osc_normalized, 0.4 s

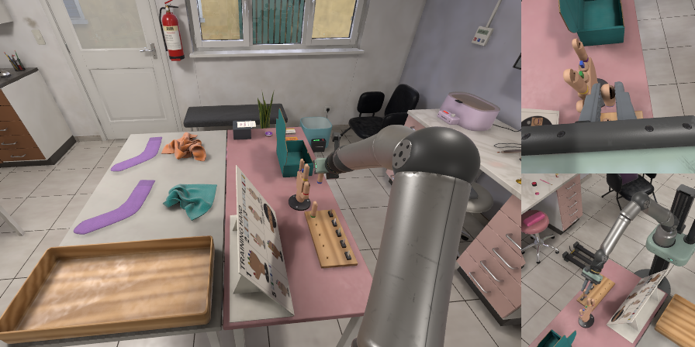R 736 -156 232, 70 1 -71, 1 -100 0, 17. Camera 18 142 794, 78 -7 -62, -9 -100 0

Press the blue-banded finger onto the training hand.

[0.391, 0.193, 0.123, 0.003, -0.007, 0.004, 1.00]
